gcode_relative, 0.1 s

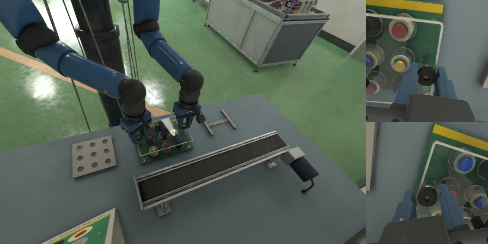R 349 110 72, -1 -1 -100, -57 82 0, 36. L 322 300 71, 0 1 -100, -5 100 1, 27. Base. Camera 729 117 614, -59 26 -76, 27 96 12

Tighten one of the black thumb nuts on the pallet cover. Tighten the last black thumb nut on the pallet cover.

T1 G91 G1 X0.0 Y0.0 Z0.0 A0.0 B0.0 C0.0 S21.4
T2 G91 G1 X0.0 Y0.0 Z0.0 A0.0 B0.0 C0.0 S18.4
